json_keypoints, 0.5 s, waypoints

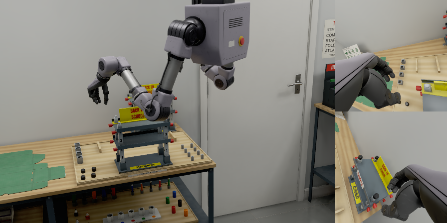R 480 -310 1250, 0 1 -100, 100 0 0, 38, tips 15 20 124, 23 73 125, 5 73 126, -11 40 66, -27 38 59. L 476 310 1209, -3 -7 -100, -100 1 3, 36, tips 15 -22 124, 23 -73 126, 5 -73 125, -11 -40 66, -27 -38 60. Base. Camera -919 1546 1738, 59 -74 -31, -79 -61 -4
{"right": {"points": [480.2, -311.1, 1370.3, 451.3, -310.5, 1250.3, 509.6, -310.5, 1250.4], "thumb": [15.0, 20.0, 124.0], "index": [22.9, 73.3, 125.4], "middle": [5.0, 73.4, 125.5], "ring": [-11.3, 39.8, 65.9], "little": [-27.0, 37.5, 59.3]}, "left": {"points": [480.3, 319.3, 1329.0, 448.2, 310.7, 1210.3, 504.0, 310.1, 1208.4], "thumb": [15.4, -21.7, 124.0], "index": [22.8, -72.5, 125.6], "middle": [5.0, -72.6, 125.2], "ring": [-11.3, -40.0, 66.0], "little": [-27.1, -37.9, 59.6]}, "base": [0.0, 0.0, 0.000]}

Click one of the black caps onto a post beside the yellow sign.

{"right": {"points": [480.5, -310.7, 1370.3, 451.3, -310.4, 1250.2, 509.8, -310.4, 1250.3], "thumb": [15.1, 19.9, 124.0], "index": [23.1, 73.4, 125.4], "middle": [5.0, 73.5, 125.5], "ring": [-11.6, 40.6, 65.3], "little": [-27.3, 37.5, 59.3]}, "left": {"points": [479.7, 319.5, 1329.0, 447.9, 310.7, 1210.3, 503.8, 310.1, 1208.5], "thumb": [15.3, -21.2, 124.1], "index": [22.9, -72.4, 125.6], "middle": [5.0, -72.6, 124.9], "ring": [-11.1, -40.0, 65.9], "little": [-26.8, -38.0, 59.5]}, "base": [3.9, 9.8, -0.045]}
